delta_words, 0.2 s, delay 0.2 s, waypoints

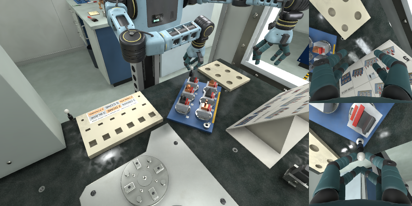R 189 441 714, -3 97 25, -99 0 -10, 13, tips 18 -13 131, 19 16 131, -19 5 128, -19 -5 128. L 478 348 597, 0 100 0, 99 0 -11, 60, tips 19 38 131, 19 -38 131, -19 -38 131, -19 38 131. Base. Camera 548, -2 71 70, 100 2 0

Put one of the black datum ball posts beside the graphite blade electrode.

R right 2 down 2 near 2 tipleft 2 close 12t500521490i500467481m500479487r500522486 L right 0 ccw 1 open 1t500500500i500500500m500500500r500500500 B500500500
